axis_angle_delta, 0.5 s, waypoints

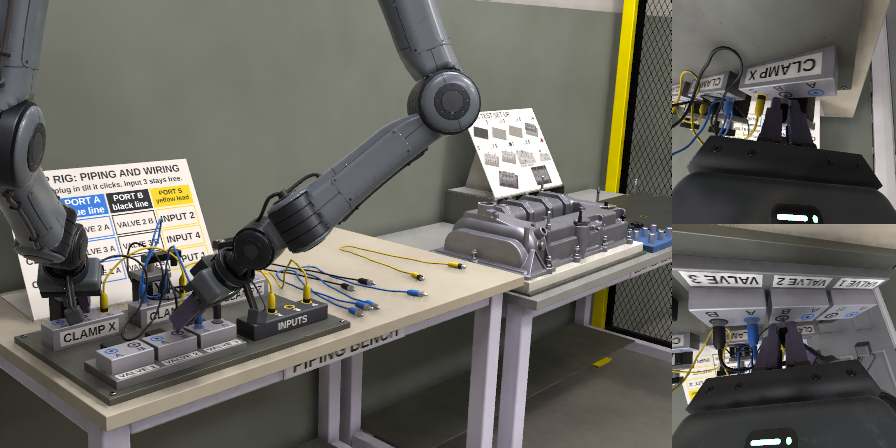R 224 -41 83, 66 25 -71, -34 94 2, 12. L 405 51 82, 58 -42 -70, 58 82 -1, 12. Base. Camera -836 665 537, 69 -69 -22, -70 -71 2

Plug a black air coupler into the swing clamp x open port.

right position: 0.0 -0.1 -1.2; rotation: -0.93 0.36 -0.10 0.2; gripper: 0.0
left position: 0.0 0.0 -1.3; rotation: 0.54 0.84 0.09 0.2; gripper: 0.0
base: 0.0 0.0 0.0
